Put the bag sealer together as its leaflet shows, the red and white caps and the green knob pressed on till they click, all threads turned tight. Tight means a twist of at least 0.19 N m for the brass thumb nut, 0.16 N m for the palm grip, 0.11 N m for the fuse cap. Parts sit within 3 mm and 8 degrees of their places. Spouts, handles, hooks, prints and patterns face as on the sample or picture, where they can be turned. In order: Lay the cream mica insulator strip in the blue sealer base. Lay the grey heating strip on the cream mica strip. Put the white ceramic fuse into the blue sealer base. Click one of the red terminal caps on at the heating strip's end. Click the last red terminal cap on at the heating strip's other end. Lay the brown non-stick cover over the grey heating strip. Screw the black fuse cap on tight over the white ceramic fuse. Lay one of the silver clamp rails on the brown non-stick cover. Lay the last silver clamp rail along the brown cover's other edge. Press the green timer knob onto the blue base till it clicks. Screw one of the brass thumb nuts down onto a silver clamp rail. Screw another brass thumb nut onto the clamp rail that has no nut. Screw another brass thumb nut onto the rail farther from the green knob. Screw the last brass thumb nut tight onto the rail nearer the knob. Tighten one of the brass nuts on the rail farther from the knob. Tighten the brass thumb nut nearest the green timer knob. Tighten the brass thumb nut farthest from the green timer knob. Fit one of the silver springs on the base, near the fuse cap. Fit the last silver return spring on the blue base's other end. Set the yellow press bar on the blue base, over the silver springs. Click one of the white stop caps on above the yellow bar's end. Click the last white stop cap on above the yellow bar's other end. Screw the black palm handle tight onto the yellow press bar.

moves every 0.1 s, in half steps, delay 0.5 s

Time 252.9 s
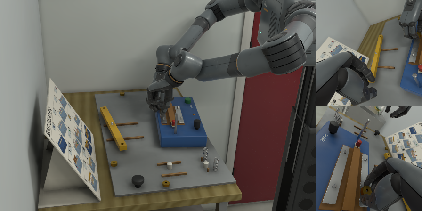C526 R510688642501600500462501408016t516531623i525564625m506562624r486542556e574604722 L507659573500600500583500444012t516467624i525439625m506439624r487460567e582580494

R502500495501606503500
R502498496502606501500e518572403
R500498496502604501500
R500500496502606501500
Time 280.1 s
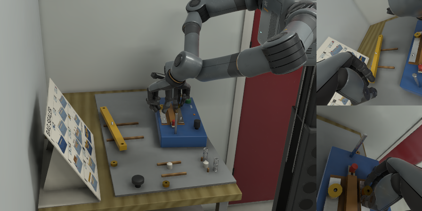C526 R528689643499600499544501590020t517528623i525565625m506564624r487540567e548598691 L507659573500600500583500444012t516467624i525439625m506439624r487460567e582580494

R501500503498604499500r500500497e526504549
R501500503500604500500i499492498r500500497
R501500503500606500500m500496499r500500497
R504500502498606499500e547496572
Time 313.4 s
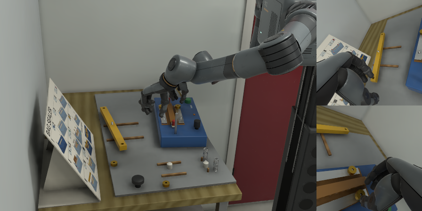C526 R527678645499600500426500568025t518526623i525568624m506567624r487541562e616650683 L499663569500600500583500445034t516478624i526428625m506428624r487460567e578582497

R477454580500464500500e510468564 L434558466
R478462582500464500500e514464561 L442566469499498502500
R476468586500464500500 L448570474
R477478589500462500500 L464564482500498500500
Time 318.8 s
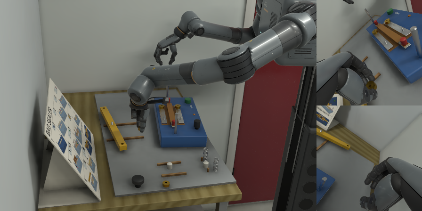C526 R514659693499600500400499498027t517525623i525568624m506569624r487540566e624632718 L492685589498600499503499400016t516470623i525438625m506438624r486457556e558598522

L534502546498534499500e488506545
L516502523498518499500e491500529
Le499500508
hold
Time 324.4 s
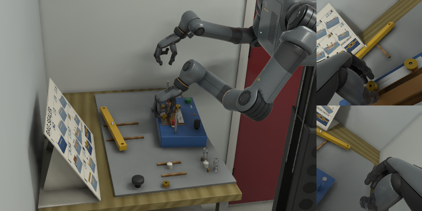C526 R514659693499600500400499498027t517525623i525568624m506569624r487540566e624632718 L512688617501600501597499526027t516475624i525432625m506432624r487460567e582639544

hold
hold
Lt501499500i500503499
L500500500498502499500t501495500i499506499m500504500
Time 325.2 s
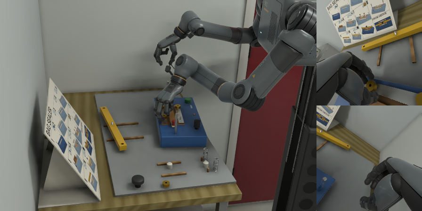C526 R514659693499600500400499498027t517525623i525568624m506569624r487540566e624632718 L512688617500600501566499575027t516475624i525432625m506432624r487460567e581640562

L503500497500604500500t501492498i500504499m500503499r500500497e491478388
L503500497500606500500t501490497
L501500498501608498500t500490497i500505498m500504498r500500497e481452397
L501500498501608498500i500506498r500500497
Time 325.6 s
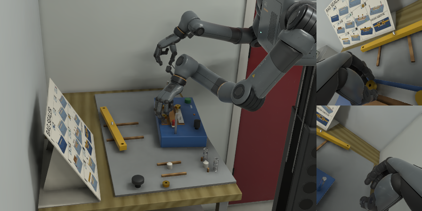C526 R514659693499600500400499498027t517525623i525568624m506569624r487540566e624632718 L512688617501600500573499568019t517471624i525436625m506435624r487460567e581640556

L501500498503608499500t500489497i499507498m500505498r500500497e462428424
L498500499503604499500r500500497
L498498499503596499500r500500497
L500498500501588498500
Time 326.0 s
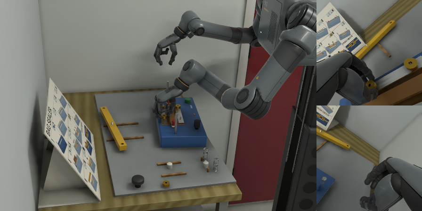C526 R514659693499600500400499498027t517525623i525568624m506569624r487540566e624632718 L512688617500600499600500498017t518469623i525436625m506436624r487460564e578633534

L500500500501578498500r500499497
L498500499501568498500
L496498498500562500500
L496498498500562500500t500489497r500499499
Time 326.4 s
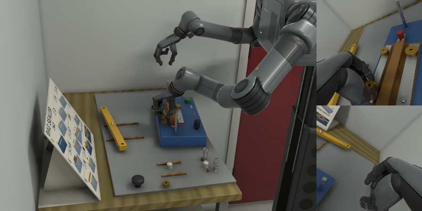C526 R514659693499600500400499498027t517525623i525568624m506569624r487540566e624632718 L513688617500600499575499434016t518469623i525437624m506436624r487460561e571621523

L497498501500570500500e490520537
L497498501501574498500
L497498501499582497500
L498500504498594499500
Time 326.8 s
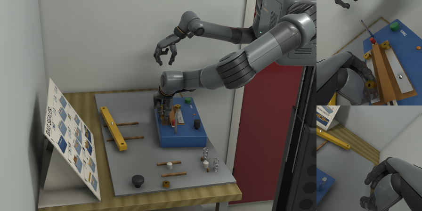C526 R514659693499600500400499498027t517525623i525568624m506569624r487540566e624632718 L512688617499600499524499403016t517469623i525437624m506436624r487459557e557601524

L498498504498604499500
L498498504498606499500
L498498504499594497500
L501498503499564497500
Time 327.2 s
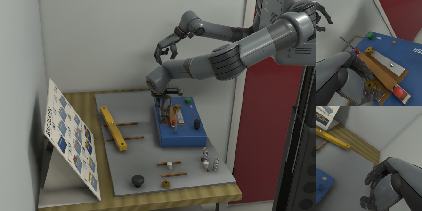C526 R515659693499600500400499498027t517525623i525568624m506569624r487540566e624632718 L512688617498600500473499404016t518469623i525437624m506436624r487458557e553601533

L501498503498536499500e501492547
hold
hold
hold
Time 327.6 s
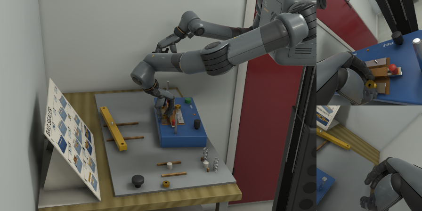C526 R514659693499600500400499498027t517525623i525568624m506569624r487540566e624632718 L512689617498600500410499455016t518469623i525437624m506436624r487458557e549604560

L503494503500496500500t499494498i500504499m500502499
L503492503500486500500t500499500i500501500m500501500
L503494503499450502500t500501500i500499500m500499500
L503494503499412502500t500501500i500498500m500498500e503498396
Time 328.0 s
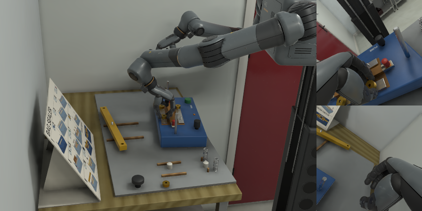C526 R514659693499600500400499498027t517525623i525568624m506569624r487540566e624632718 L512688617499600501403499477016t518469623i525437624m506436624r487458557e549603565

L502496501500394500500t500501500i500498500m500497500
L503498497503392499500t500501500i500498500
L503500497502400501500e523486401
L502500496500406500500t501500499
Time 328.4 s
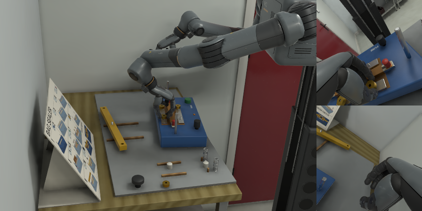C526 R514659693499600500400499498027t517525623i525568624m506569624r487540566e624632718 L512688617499600500404499473017t518470623i525436625m506436624r487458557e549603563

L500500500502416501500t500501500i500499500m500499500r500501503
L502502501502426501500t500502500i500499500r500502506
L504502502502432501500i500499500m500499501r500502508e532524459
L504500502502432501500t499501500i500499500m500499501
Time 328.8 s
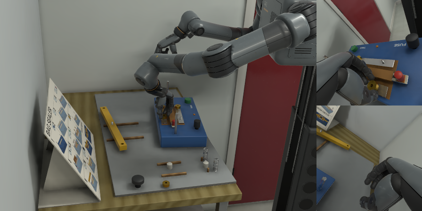C526 R514659693499600500400499498027t517525623i525568624m506569624r487540566e624632718 L512687617498600499446498416023t517473624i525434625m506434624r487458557e551603540

L504500502502428501500r500500504
L500500500501424503500
L498502499499412502500r500500502
L497502501499398502500
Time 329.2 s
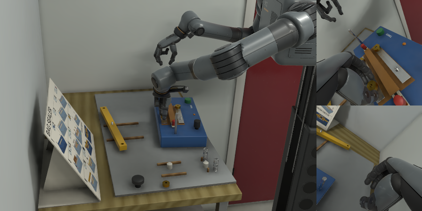C526 R514659693499600500400499498027t517525623i525568624m506569624r487540566e624632718 L512687617499600498507498400024t518474623i525433625m506433624r487459559e555598527

L497502501499392502500
L498502499499388502500e540574575
L498502499497388501500
L498504499497390503500
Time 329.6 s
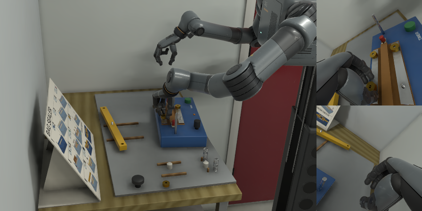C526 R514659693499600500400499498027t517525623i525568624m506569624r487540566e624632718 L513687617500600499564499423026t517474623i525432625m506432625r487460566e570619522

L500504500497390501500e505528610
L500502500497392501500
L501502498496412500500e498504596
L503502499496440498500
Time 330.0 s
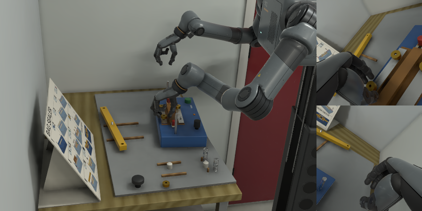C526 R514659693499600500400499498027t517525623i525568624m506569624r487540566e624632718 L513687618501600501599499483026t517474623i525432625m506432625r487460567e578633532

L501500498498468499500
hold
hold
hold
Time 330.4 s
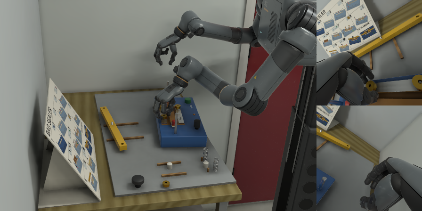C526 R514659693499600500400499498027t517525623i525568624m506569624r487540566e624632718 L512688618500600502580499561026t517474623i525432625m506432625r487460567e581640555

Lt500499500i500502500m500502500
L500500500499502502500t500496500i500505500m500505500
L500500500499504502500m500505500
L501500498500512500500t500496500i500504500m500504500
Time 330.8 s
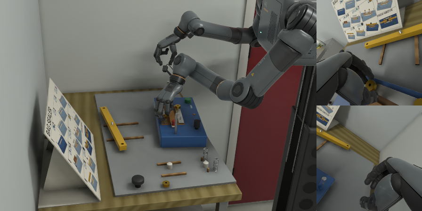C526 R514659693499600500400499498027t517525623i525568624m506569624r487540566e624632718 L512688618501600501559499581026t517474623i525432625m506432625r487460567e581639564

L501500498501548498500t500501500i500501500m500501499
L501502498500584500500t500497499i500503499m500503498r500500499e495496405
L503500499500600500500t500492498i500504499m500505498r500500497
L503500499500604500500t501487497i500506498m500505498
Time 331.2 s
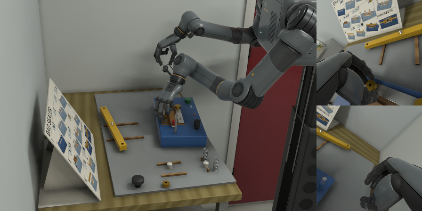C526 R514659693499600500400499498027t517525623i525568624m506569624r487540566e624632718 L512688617500600500560500580021t517472623i525434625m506435625r487460567e581639564

L500500500500604500500t501489497r500500497e484458396
L500500500501604498500t501488497i499508498m500505499r500500497
L500500500501604498500r500500497
L500500500501604498500t500489497r500500497e460422433
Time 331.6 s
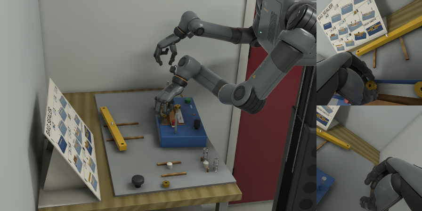C526 R514659693499600500400499498027t517525623i525568624m506569624r487540566e624632718 L512688617500600500583500555019t517472623i525436625m506436624r487460567e580639553

L502500501501604498500r500500497
L502500501501600498500
L500500500501584498500m500505498r500499498
L500500500501566498500
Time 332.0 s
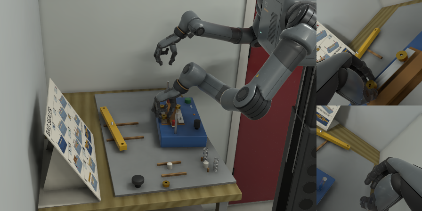C526 R514659693499600500400499498027t517525623i525568624m506569624r487540566e624632718 L512688617500600499598500480017t517470623i525436625m506438624r487460563e577631531

L499500497501558498500
L499500497501556498500t502488497r500499498
L498500499498556499500
L499498502498560499500e498530528
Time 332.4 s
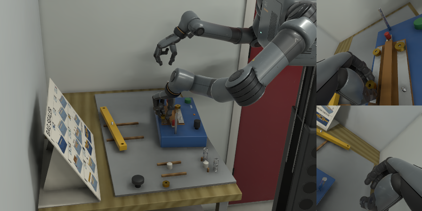C526 R514659693499600500400499498027t517525623i525568624m506569624r487540566e624632718 L512688617499600498555499416016t516470623i525436625m506438625r487460559e565612522

L500498500499562497500e509558528
L500500500499576497500
L500500500498594499500t499489497m500503499r500499500
L500500500498604499500
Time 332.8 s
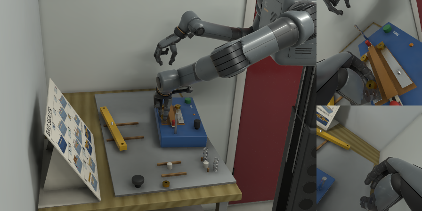C526 R515659693499600500400499498027t517525623i525568624m506569624r487540566e624632718 L512688617498600500511500401016t517470623i525436625m506438624r487459558e553595527

L499500502499604497500
L499500502499604497500t499490497m500503499
L502498501498600499500t499491497e497490617
L502498501498566499500
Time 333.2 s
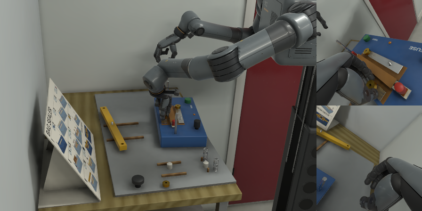C526 R514659693499600500400499498027t517525623i525568624m506569624r487540566e624632718 L512688617498600499462499407016t518470623i525436625m506438624r487458556e553603535

Li500507498
L502498501497504501500t500489497
Li499508498
Lt500488497
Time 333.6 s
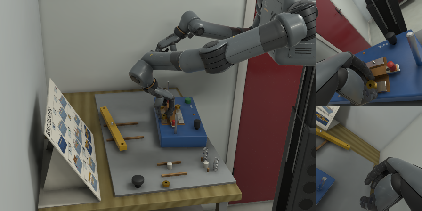C526 R514659693499600500400499498027t517525623i525568624m506569624r487540566e624632718 L512688617498600501408499461016t517470623i525436625m506438624r486457556e549605559

Lt500491498i500506498
L502496501500496500500t500496499i500502499m500501499
L502494501500488500500t500501500i500499500m500499500
L502494501500456500500t500501500i500499500
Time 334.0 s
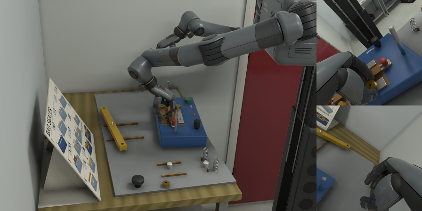C526 R514659693499600500400499498027t517525623i525568624m506569624r487540566e624632718 L512688617499600501401499489016t517470623i525436625m506438624r486457556e550603569

L501496498500418500500t500502500i500498500m500498500e497502404
L502500496500400500500t500502500i500497500m500497500
L502500496502396501500t501503500i500497500m500496500
L502500496502396501500t500502500e523494387
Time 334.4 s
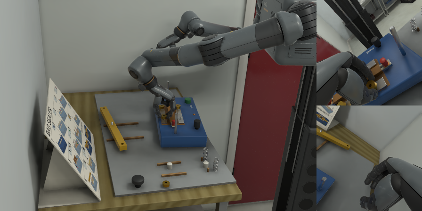C526 R514659693499600500400499498027t517525623i525568624m506569624r487540566e624632718 L512688617498600500401499488017t517470623i525436625m506438625r486457556e550603568

L502500496502398501500t500501500i500498500m500497500r500501504
L503500499502408501500i500499500r500501505
L502500501502420501500r500501505
L502502501502428501500r500501505e527506455
